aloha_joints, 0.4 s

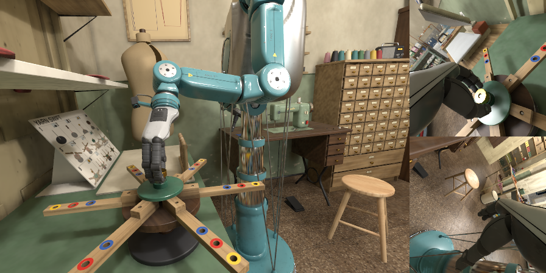R joints -31 49 -33 116 -129 81 28, 2 -254 79, 3 28 -96, -100 -4 -4, 96, tips 15 -12 123, 21 106 124, 4 106 125. L joints -3 18 17 100 -17 -91 74, 315 516 163, 0 -1 -100, 2 -100 1, 39, tips 16 -20 124, 24 -73 125, 6 -74 125. Torso joints 539. Base. Camera 204 900 329, 2 -97 -24, -100 -1 -5
[-0.056, 0.309, 0.299, 1.745, -0.303, -1.596, 1.294, 0.40, 0.016, -0.020, 0.124, 0.024, -0.073, 0.125, 0.006, -0.074, 0.125, -0.534, 0.855, -0.581, 2.025, -2.245, 1.418, 0.496, 1.00, 0.015, -0.012, 0.123, 0.021, 0.106, 0.124, 0.004, 0.106, 0.125, 0.539, 0.000, 0.000, 0.000]

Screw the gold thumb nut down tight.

[0.243, 0.208, 0.384, 1.447, -0.549, -1.890, 1.718, 0.40, 0.016, -0.020, 0.124, 0.024, -0.074, 0.125, 0.006, -0.074, 0.125, -0.534, 0.856, -0.581, 2.025, -2.245, 1.417, 0.495, 1.00, 0.015, -0.012, 0.123, 0.021, 0.106, 0.124, 0.004, 0.106, 0.125, 0.539, 0.000, 0.000, 0.000]
